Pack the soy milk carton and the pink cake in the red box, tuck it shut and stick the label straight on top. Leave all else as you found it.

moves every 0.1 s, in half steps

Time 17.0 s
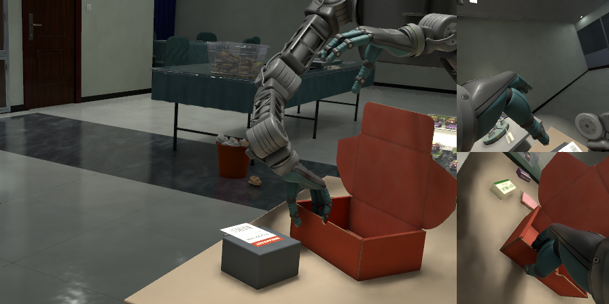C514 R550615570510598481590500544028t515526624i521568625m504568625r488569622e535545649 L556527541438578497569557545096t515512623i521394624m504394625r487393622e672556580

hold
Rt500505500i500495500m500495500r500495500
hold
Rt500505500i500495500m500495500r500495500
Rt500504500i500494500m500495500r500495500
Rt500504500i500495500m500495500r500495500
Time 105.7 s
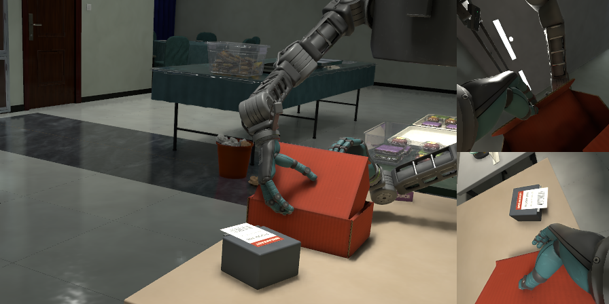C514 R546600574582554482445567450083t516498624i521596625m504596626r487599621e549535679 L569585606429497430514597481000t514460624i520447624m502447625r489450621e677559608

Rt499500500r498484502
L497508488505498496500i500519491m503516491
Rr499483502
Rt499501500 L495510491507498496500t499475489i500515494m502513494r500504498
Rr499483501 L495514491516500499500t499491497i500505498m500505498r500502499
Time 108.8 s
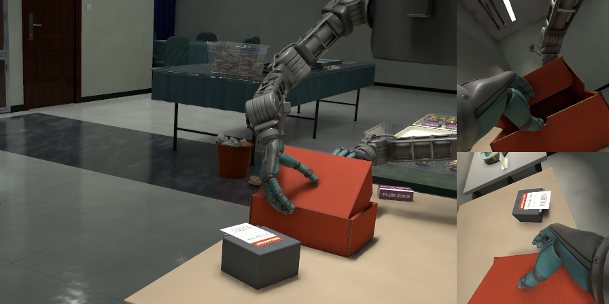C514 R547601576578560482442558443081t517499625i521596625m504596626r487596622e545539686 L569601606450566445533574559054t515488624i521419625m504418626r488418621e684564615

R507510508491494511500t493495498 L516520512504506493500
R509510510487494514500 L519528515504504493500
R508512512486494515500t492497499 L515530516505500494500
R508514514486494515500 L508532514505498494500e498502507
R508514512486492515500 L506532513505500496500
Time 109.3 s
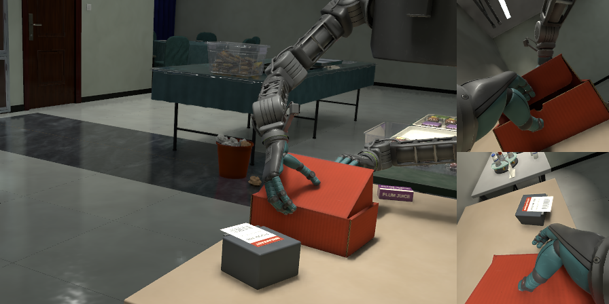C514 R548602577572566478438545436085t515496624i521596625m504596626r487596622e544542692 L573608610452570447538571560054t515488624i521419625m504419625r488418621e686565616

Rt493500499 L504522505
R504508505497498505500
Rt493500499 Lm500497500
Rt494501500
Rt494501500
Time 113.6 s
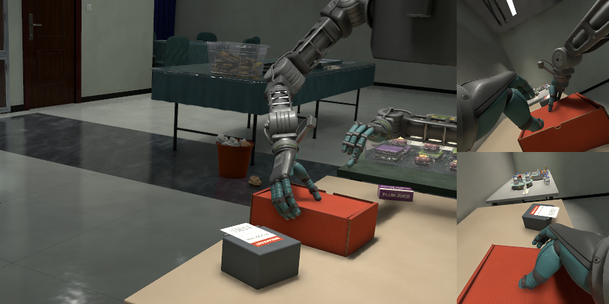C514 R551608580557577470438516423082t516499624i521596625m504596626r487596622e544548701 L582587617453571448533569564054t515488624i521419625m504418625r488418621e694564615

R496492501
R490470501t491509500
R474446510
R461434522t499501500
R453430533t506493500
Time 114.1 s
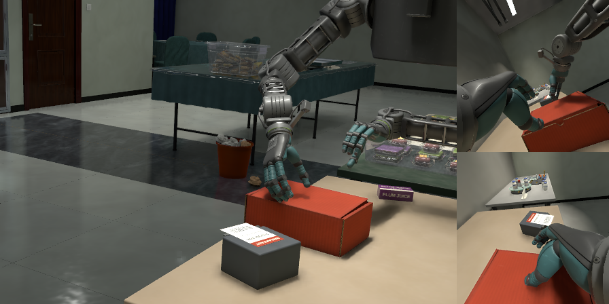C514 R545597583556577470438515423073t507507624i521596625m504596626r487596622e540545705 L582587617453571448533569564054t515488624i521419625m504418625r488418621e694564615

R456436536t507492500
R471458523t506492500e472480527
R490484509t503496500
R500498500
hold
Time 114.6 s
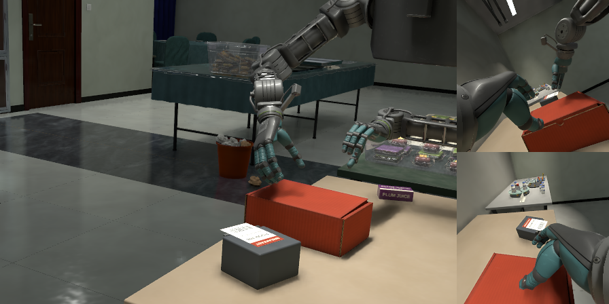C514 R540590586556577470438515423082t514498625i521596625m504596626r487596622e534541710 L582587617453571448533569564054t515488624i521419625m504418625r488418621e694564615

hold
Rt501499500i501501500r500499500
Rt500495500i501505500m500503500r500481497
Rt500492499i502508499m501507500r501456482
Rt500491499i502506500m502510500r503449458
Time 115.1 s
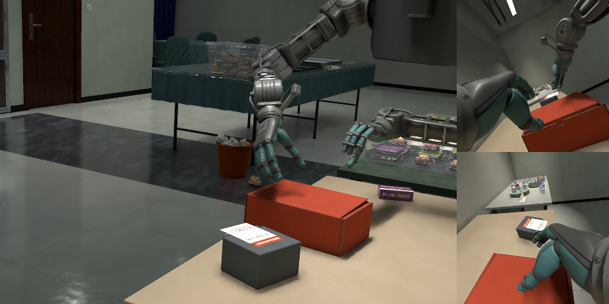C514 R540590586556577470438515423091t515494624i522600625m505598626r487575618e534541710 L582587617453571448533569564054t515488624i521419625m504418625r488418621e694564615

Ri502505499r503466451
Rr502486466
hold
Ri500501500r500499494
Rr500501495
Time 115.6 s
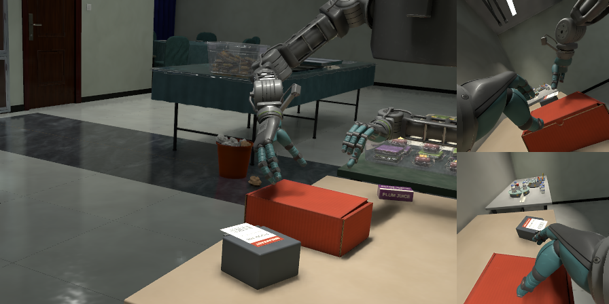C514 R540590586556577470438515423096t515488623i524606624m506606626r490539570e534541710 L582587617453571448533569564054t515488624i521419625m504418625r488418621e694564615

Rr500501496
hold
hold
Lt518491501i501489499m499495501r500499500
Lt544469492i503468494m499475502r499487501
Lt554446476i505448480m500450494r497464495
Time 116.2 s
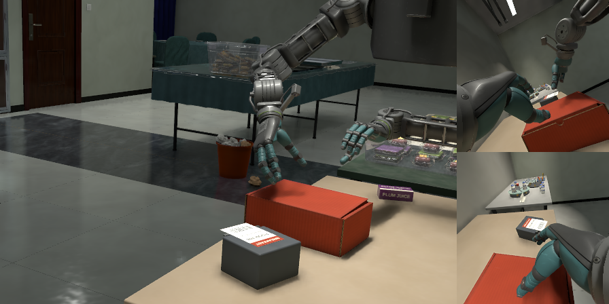C514 R540590586556577470438515423096t515488623i524606624m506606626r490540566e534541710 L582587617453571448533569564056t545472623i522398623m504404628r487411622e694564615

Lt535431459i504456478m500444484r496455488
Lt497433454i503472480m501459481r496453477
Lt484457470i502487488
Lt486481486i501493493m500490491r499485487
Lt494494495i501496496m500492492r500495494
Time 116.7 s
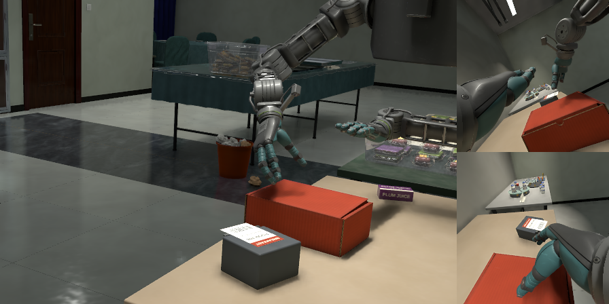C514 R540590586556577470438515423096t515488623i524606624m506606626r490540566e534541710 L582587617453571448533569564028t558398575i527358598m504351607r483357599e694564615

R497500505499500502500t500506501i500494501m500493499 L501494502501500498500i500498498
R485498525489496512500t500511501i500488501m500489499 L500464506499502488500m500497497r500499499
R470498548482492522500t500515501i500487501m500489500 L497432511498504478500t499500501
R464500563477490528500t500513500i500489500m500487500 L498418513496504474500e474494491
R464498561475490528500t500512500i500489500m500487500 L500420515496506472500e468494491
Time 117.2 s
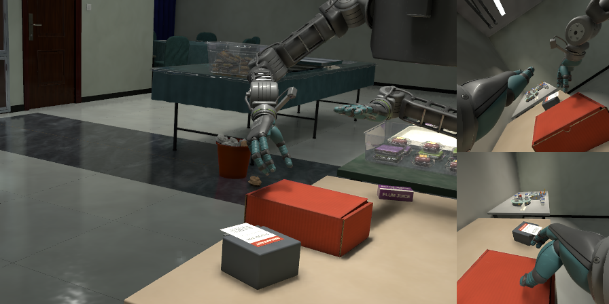C514 R534589596545581462441495419071t515504624i524590626m506591625r490540566e532541721 L582574619463577448545564562030t555396574i527356597m504346602r483355598e691564614

R466498560475492528500t500513500i500489500m500488500 L503426512495508470500e464494492
R464498561477492528500t500514500i500489500m500488500 L505434511497510468500e462494492
R464500561477490528500t500512500i500489500m500488500 L507444510497510468500
R463500559477490528500t500510500i500488500m500488500 L509456508497512470500
R466502560476490526500t500502500i500497500m500498500 L512468507500514471500
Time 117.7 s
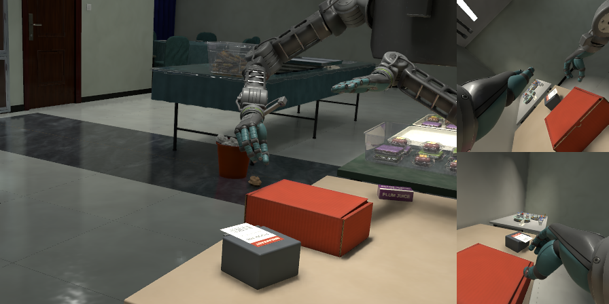C514 R525589609530581449452467419038t515521624i524574626m506573625r490540566e530537740 L584560622479583449565551556030t555396574i527356597m504346602r483355598e682562612

R466502560475490528500t501516496i499491498m500492498r500500498 L516478506500514471500
R464506561475492528500t500502499i500497499m500498499r500499500 L516490506500514471500
R464510561477492528500t501514497i499490498m500491498r500500498 L518500505502516472500
R464516561477490528500t500495502i501502501m500501501r500500501 L520508504504518472500
R463520559475490528500t500507499i500497500m500497500r500501499 L518514505504518472500
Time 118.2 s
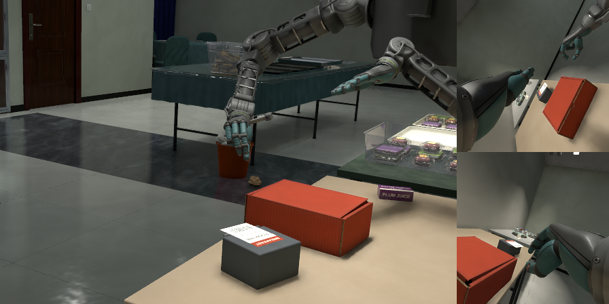C514 R514591626514573433473437427021t516530623i523567625m506567624r490540565e527529751 L590559624495588452585529545030t555396574i527356597m504346602r483355598e681561610

R465526558475490528500t499492502i501504501m500503502r500500502 L516520504505518474500
R465530558477490528500m500502501r500500501 L516524506507518475500
R465536558477490528500 L519530507509518474500
R463538559477490528500 L517534508509518474500e510496491
R465542558477492528500 L514538506512518476500e512496490
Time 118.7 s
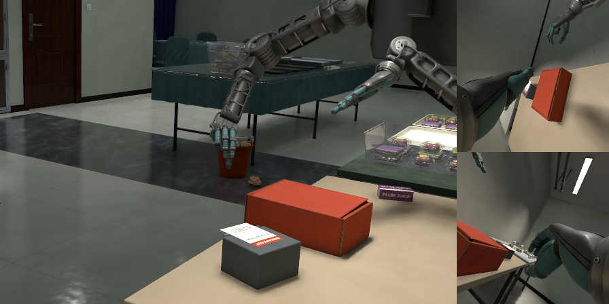C514 R504599641504559419497419441030t515524624i524569625m506569625r490540566e529531753 L594566625509590458595505531030t555396574i527356597m504346602r483355598e683560608

R463544559475492528500 L514540506512518476500
R464544556475490528500 L515542508512518478500
R468540553478490525500 L512540507513516480500
R481524533487494514500 L507526504509510487500
R493508511495498506500
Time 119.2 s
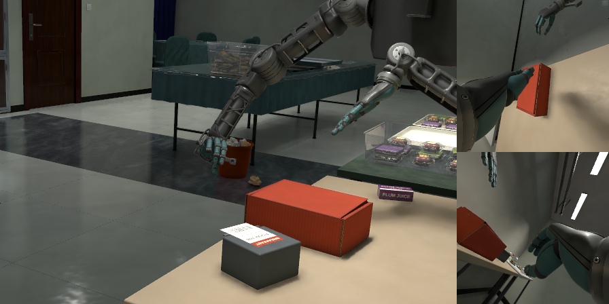C514 R497607652500544410516412456030t515524624i524569625m506569625r490540566e533542743 L598575627519592465597487519030t555396574i527356597m504346602r483355598e686560607

hold
L500500500
hold
Le507514525
Le511528551
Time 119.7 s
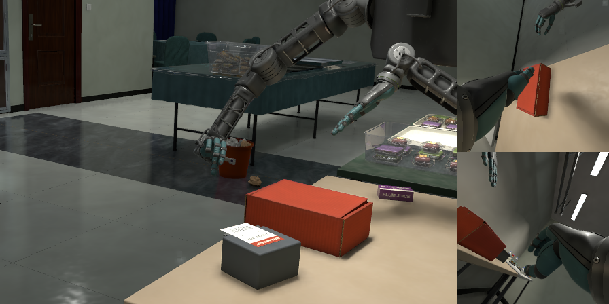C514 R497607652499544410517412456030t515524624i524569625m506569625r490540566e534542743 L598575627519592465597487519030t555396574i527356597m504346602r483355598e687561609

Le513534565
Le511530566
R500500500 L499500498e510526568
Le506518550
hold
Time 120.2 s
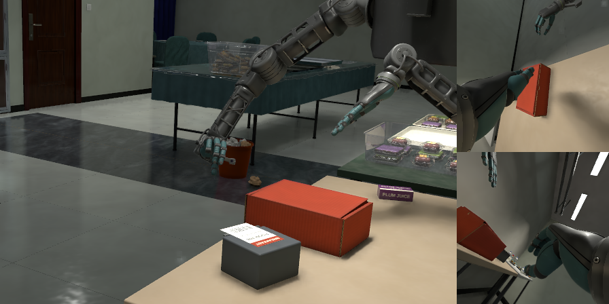C514 R497607652499544410517412456030t515524624i524569625m506569625r490540566e534542743 L598575627519592466597487519030t555396574i527356597m504346602r483355598e689568625

hold
hold
B504501504
B515503515
B529505531
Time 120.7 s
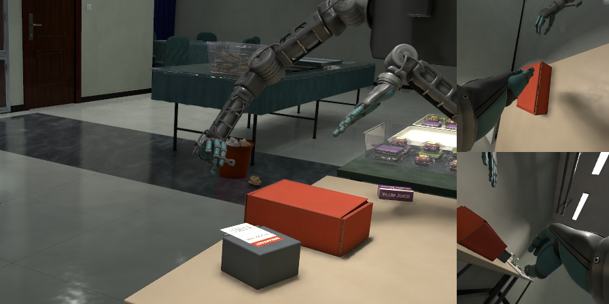C514 R497608646502545410518412456030t515524624i524569625m506569625r490540566e532542739 L598575624520592466597487521030t555396574i527356597m504346602r483355598e689568624

B543507545
L498498492 B553508556
B560508563
B563505565
B561501563
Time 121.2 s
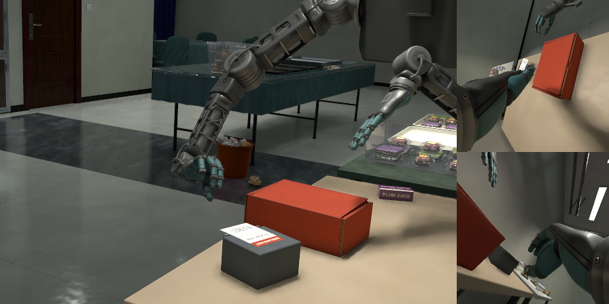C514 R496607588520544413526411462030t515524624i524569625m506569625r490540566e513542691 L600575588526592470590487541030t555396574i527356597m504346602r483355598e690568609

B555499557
B545497548
B532496535
B518498519
hold
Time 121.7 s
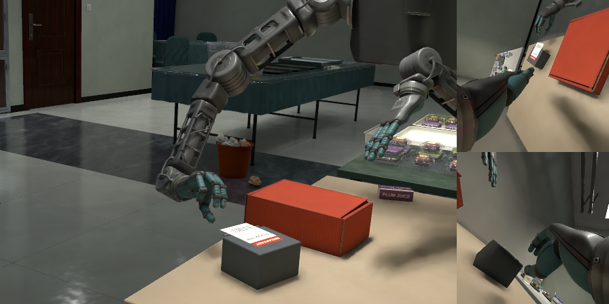C514 R498607555532544416532412465030t515524624i524569625m506569625r490540566e501542653 L602575568530592474584487552030t555396574i527356597m504346602r483355598e688568599

hold
hold
hold
hold
hold
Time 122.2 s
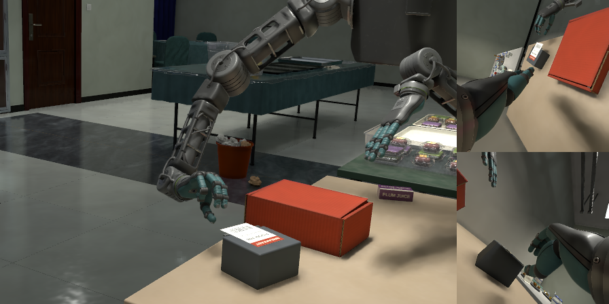C514 R499607556531544416531412465030t515524624i524569625m506569625r490540566e501542654 L602575569530592474584487552030t555396574i527356597m504346602r483355598e688568600

hold
R507504494499498498500t500504500i500496500m500496500 L491502497511510501500
R513508486501494498500t501508499i499497500m500497499r500500499 L481502493520522503500
R515512481501494498500t500504500i500497500m500497500r500500501 L474504491524528503500
R512512484501494498500t501508498i499497499m500496499r500500499 L475510493523528506500
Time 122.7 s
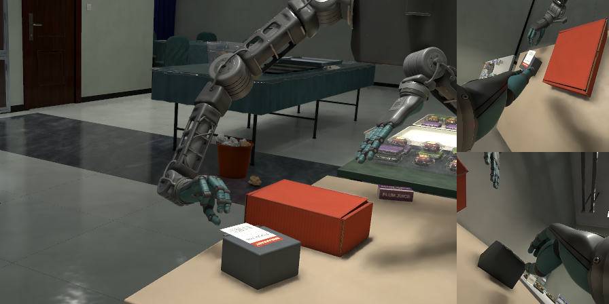C514 R501609554534544417531411466021t515530624i523566625m506566625r490540566e503543650 L599576568526595481590483540030t555396574i527356597m504346602r483355598e686568598

R514512485501494496500t500498500i500501500m500501500r500500501 L474516495523528508500
R514510485501494496500t500505499i500497500m500498499r500500499 L476522495521528508500
R514510483501496498500t499499501m500498501r500500501 L473526493519530509500
R513506486t500507498i500497499m500496499r500500499 L473534493519530509500
R513504488500498500500t500499501i500499500m500498501r500500501 L471542494518530511500
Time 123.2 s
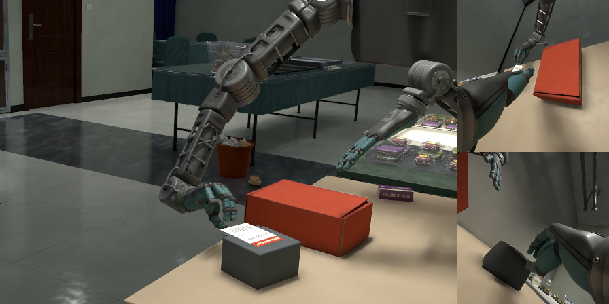C514 R505611550539544419530411466013t515534623i523562625m506562625r490540566e507546644 L591583567515599495599485509030t555396574i527356597m504346602r483355598e685567595

R511504488t501506499i500497500m500497499r500500499 L473546493516530512500
R509502489502498499500t500496502i500500501m500500501r500500501 L477550494517530514500
R509500489t500497501 L481550493515530516500
R509500489 L485550492514528519500
R509500489m500501500 L489550491512526519500
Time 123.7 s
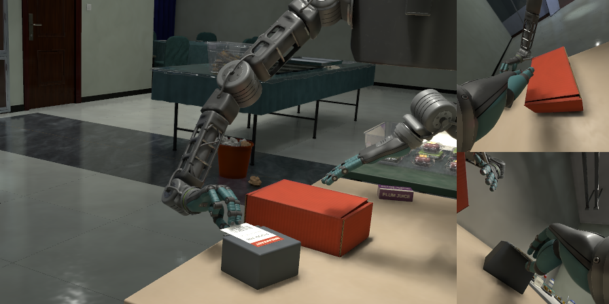C514 R507612547540544420530411466015t515532624i523562625m506562625r490540567e509547641 L585596566501600507598500481030t555396574i527356597m504346602r483355598e686566594

R509500489 L497552490513526521500
R507498489 L499548490511524522500
L502530493506514515500
R503500497
L500502500501500502500
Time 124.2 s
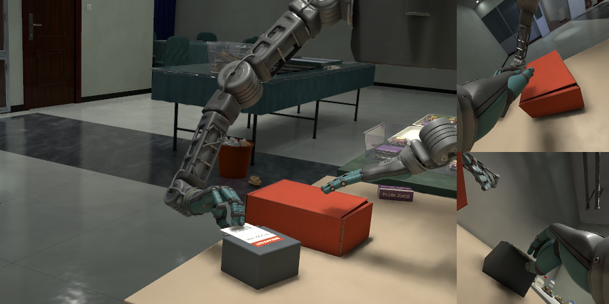C514 R509612545540544420530411466016t515531625i523562625m506562625r490540567e509547641 L584604564490599514594514468030t555396574i527356597m504346602r483355598e686566593

Rt500506500i500495500m500495500
L500500500
Ri500495500m500495500
Rt500505500i500494500m500495500
Rt500505500i500495500m500495500
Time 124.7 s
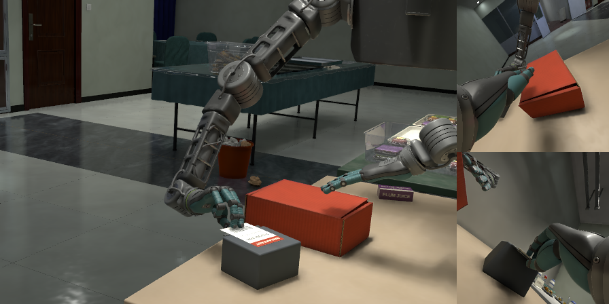C514 R509612545540544420530411466003t515538625i524556626m506556625r490540567e509547641 L584604564490599514594514469030t555396574i527356597m504346602r483355598e687566594

Rt500505500i500499500m500495500
R500498500t500507498i499495498m500497499r500500499
R500488500t502521491i497487495m499491495r500500497
R500476500t504533482i496481491m498485490
R497464503t505535480i495479490m498483489r500500497
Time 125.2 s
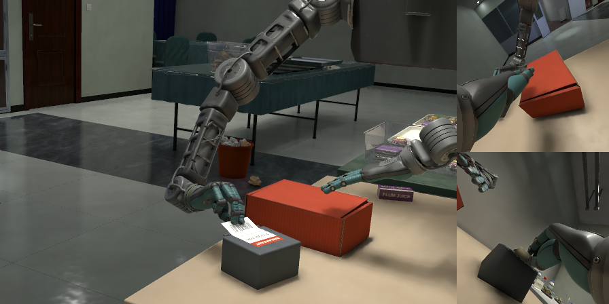C514 R509608544540544420530411466000t516543623i525553625m509553625r490540564e507546643 L584604564490599514594514469030t555396574i527356597m504346602r483355598e687566594

R492454509500500500500m497482489r500500497
R492446515r500500497
R495444510r500500497
R499462502m497481488r500500497
hold
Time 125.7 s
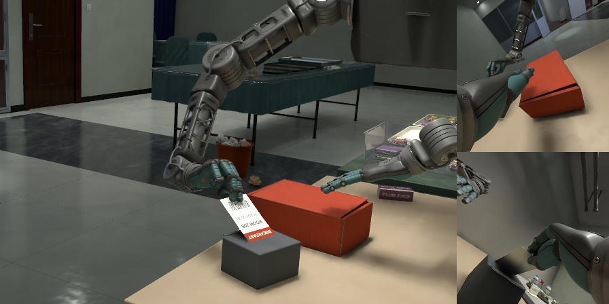C514 R508597547540544420530411466000t515544623i525552625m507553625r490540560e498538653 L584604564490599514594514469030t555396574i527356597m504346602r483355598e687566594

Rt506532481r500501497
R500500500
R498494501
R492460507t506529484i494483492m499482489r500501499
R487428514t505522489i495487494m499486492r500501499
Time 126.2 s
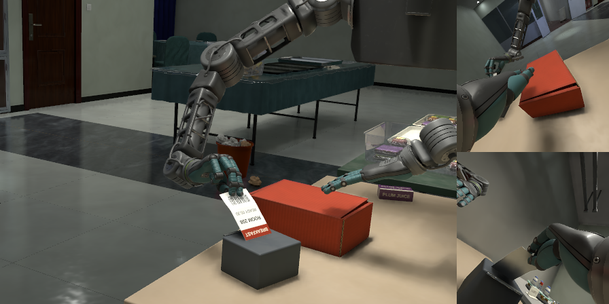C514 R508594547540544420530411466000t515544623i525552625m506553625r490542557e496536655 L584604564490599514594514469030t555396574i527356597m504346602r483355598e686566594

R491426519502504499500t505524488i495486494m499485491
R504446522504510499500t504523489i494487494m499486492r500501499
R522466531508520498500e478454559
R531476541510528497500e482452566
R536488546512530499500e488456564
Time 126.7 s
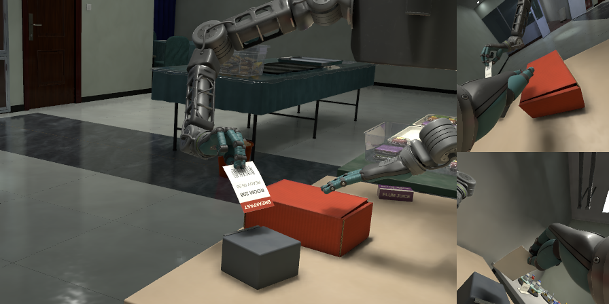C514 R510580555527549417523413456000t515543623i522553625m509553624r490543556e489522670 L584604564490599514594514469030t555396574i527356597m504346602r483355598e686566594

R538494543512530499500t504525488i498485493m496486492
R538498537510530497500t505528485i498483492m496484490
R537498533508530498500t505530485i497482492m497483490
R536498529508530498500t507531483i498481491m499483489
R535498527508530500500
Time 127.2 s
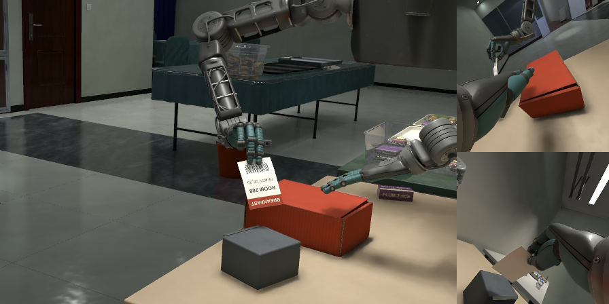C514 R518580563508555417510417445000t515543623i525552625m505552625r490543556e488516680 L584604564490599514594514469030t555396574i527356597m504346602r483355598e687566593

R537498527506532500500t505532482i494483491
R540498528506534500500t506531483i496482491
R544500529506536500500t505525488i497485493m500486492
R546498528504538501500t504523489i496487494m500487492
R548496530502540501500
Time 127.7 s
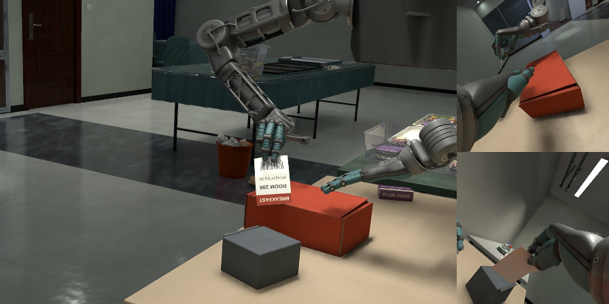C514 R529579572480560422490420441000t515543623i524552625m504552624r490543556e491522684 L584604564490599514594514469030t555396574i527356597m504346602r483355598e686566593

R550494529503540503500
R554492528504540505500
R557490529502540506500e558586498
R558486529500538508500
R560484528501538510500t504525488i497485493m502487492
